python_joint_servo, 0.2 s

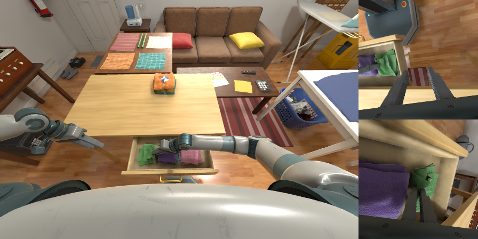R joints 35 21 -88 107 41 -43 83, 352 154 693, -1 71 -70, 0 70 71, 8. L joints 38 93 -67 129 86 -57 34, 338 429 853, 0 -26 -97, 0 97 -26, 50. Torso joints 733. Base. Head 0 57. Camera 123 3 1444, 54 0 -84, 0 -100 0
right.servo_j([0.614, 0.370, -1.528, 1.874, 0.710, -0.752, 1.455])
right.gripper.move(0.008)
left.servo_j([0.662, 1.622, -1.174, 2.258, 1.496, -0.995, 0.593])
left.gripper.move(0.050)
torso.move(0.733)
base.move(0.000, 0.000, 0.000)
head.move(0.001, 1.001)

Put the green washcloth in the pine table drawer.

right.servo_j([0.614, 0.372, -1.529, 1.868, 0.713, -0.748, 1.451])
right.gripper.move(0.005)
head.move(0.001, 0.998)
